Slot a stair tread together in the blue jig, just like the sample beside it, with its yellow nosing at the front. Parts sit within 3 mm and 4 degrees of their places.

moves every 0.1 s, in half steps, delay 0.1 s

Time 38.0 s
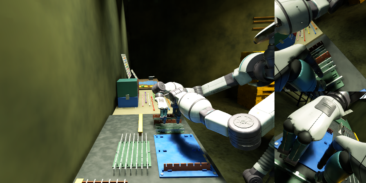C512 R542619559500600493497493400001t521543654i524573655m508554593e633591641 L566617557501600507496507400000t522457653i524427655m509446593e604582425

R500502607 L502500606
R500500605500498500500e530478543 L502500606
R499504601 L503504602
R500524581502500500500 L502524583e491504572
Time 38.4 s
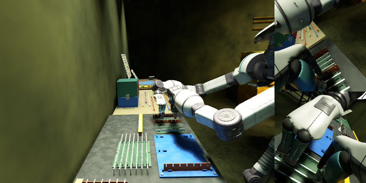C512 R542619582499600493498493400001t521543654i524573655m508554593e640587650 L567617580500600508496508400000t522457653i524427655m509446593e599583445

R500546557 L502546557
R498550528 L500548526502498502500
R499540506 L499542506
R501532496 L499534496
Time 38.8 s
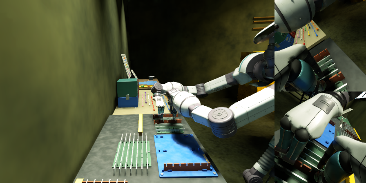C512 R542628590500600493498493400001t521543654i524573655m508554593e643589651 L567627588499600508496508400000t522457653i524427655m509446593e600586452

R500526498 L501528496
R500516502 L500516498
hold
hold
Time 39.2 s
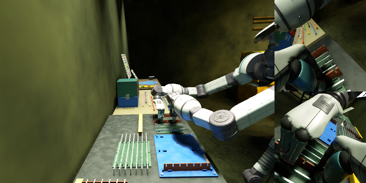C512 R542632590500600493498493400001t521543654i524573655m508554593e644590651 L567630588499600508496508400000t522457653i524427655m509446593e601588452

R500498498
hold
hold
Rt500505500i500496500 Lt500498500i500504500
R502500500t500506500i500494500 L500502500498500500500t500496500i500505500
